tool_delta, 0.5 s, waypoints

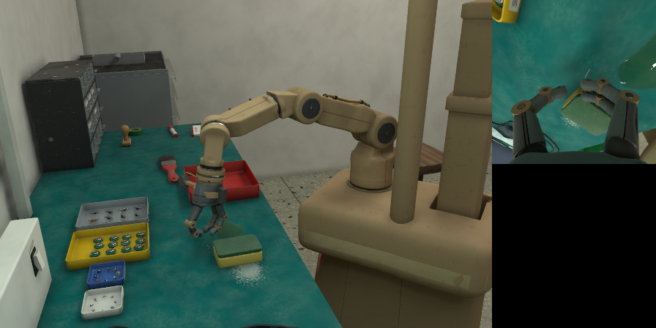R -108 498 872, -16 98 -14, 59 21 78, 16, tips 0 -16 108, 10 14 109, -10 15 109. Camera 538, -1 36 93, 100 3 0

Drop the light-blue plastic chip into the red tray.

R506511494491504547500t500500500i500500500m500500500
